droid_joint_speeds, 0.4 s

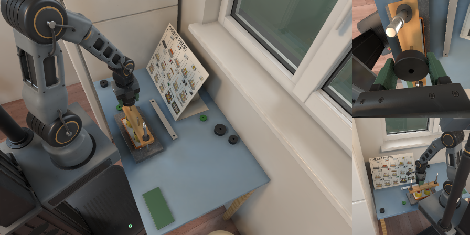R joints -11 10 141 1 29 -66, 342 59 215, 0 1 -100, 97 -24 0, 58. Torso joints 572. Base. Camera 44 -526 965, 42 41 -81, 74 -68 3

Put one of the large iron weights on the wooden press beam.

[0.02, 0.27, 0.00, 0.06, -0.27, -0.07, 0.49, 0.000, 0.000, 0.000, 0.000]
